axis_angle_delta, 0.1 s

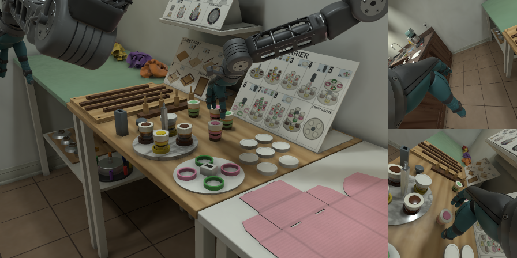R 266 -281 115, 0 0 -100, 75 -66 0, 77, tips 15 1 125, 24 92 126, 6 93 125, -10 41 65. L 632 148 282, 0 0 -100, -100 0 0, 96, tips 15 12 123, 21 -106 124, 4 -106 125, -13 -107 122. Base. Camera -246 750 551, 46 -79 -40, -87 -50 -1

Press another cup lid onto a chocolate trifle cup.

right position: -4.9 -1.4 -2.1; rotation: 0.01 -0.01 -1.00 8.5; gripper: 7.7; thumb: 0.0 0.0 0.0; index: 0.0 0.1 0.0; middle: 0.0 0.0 0.0; ring: 0.0 0.0 0.0
left position: 0.0 0.0 0.0; rotation: 0.89 -0.36 0.27 0.1
base: 0.0 0.0 0.0
